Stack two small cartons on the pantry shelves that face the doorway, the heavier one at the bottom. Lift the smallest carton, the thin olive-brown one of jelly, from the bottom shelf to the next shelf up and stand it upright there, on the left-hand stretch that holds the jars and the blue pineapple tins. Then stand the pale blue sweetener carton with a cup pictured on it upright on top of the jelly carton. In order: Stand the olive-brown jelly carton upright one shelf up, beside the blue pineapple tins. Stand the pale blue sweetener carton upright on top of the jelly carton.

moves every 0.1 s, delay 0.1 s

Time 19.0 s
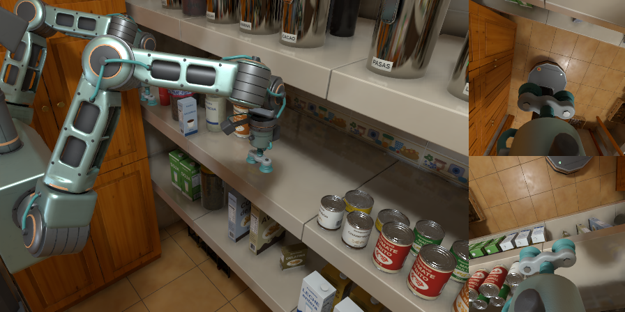C534 R518620418500600501436500577040e444556407 L429622511500600500564500423040e358557508

hold
R500501500 L500501500
R500505500e500505500 L500505500e500505500
R500510500e500511500 L500510500e500511500
R500515500e500516499 L500515500e500515499
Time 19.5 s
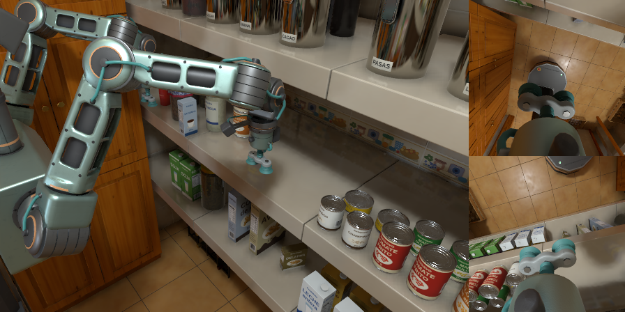C534 R518622418500600501436500577040e444557407 L429623511500600500564500423040e358558508

R500519500e500519500 L500519500e500519500
R500523500e500521501 L500522500e500521501
R500526500e500522504 L500526500e500522504
R499523500e500521503 L500524500e500521503
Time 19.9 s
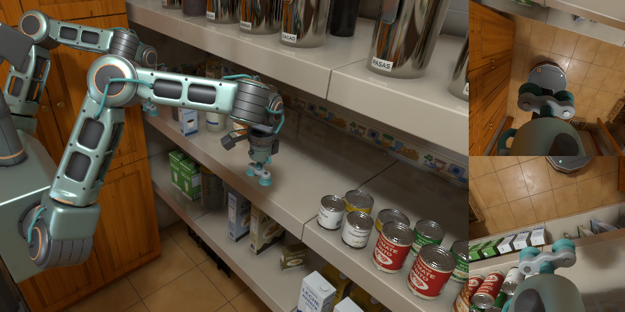C534 R518630418500600501436499577040e444565407 L430631511500600500564500423040e358566509

R499520501e500520500 L500520500e500520500
R500519500e500520499 L499519500e500520500
R500520499e500520500 L499520500e500520500
R500519499e500520500 L500519500e500520499
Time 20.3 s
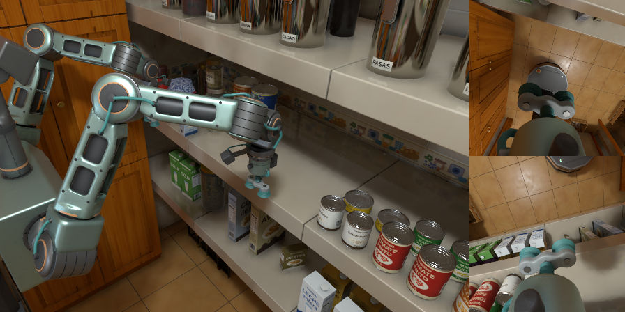C534 R518641418500600501436500577040e444575408 L429642511500600500564500423040e358575509

R500519500e500520500 L500519500e500520499
R500519500e500520499 L500519500e500520500
R500520500e500520500 L500520500e500520500
R500519500e500520500 L500519500e500520500
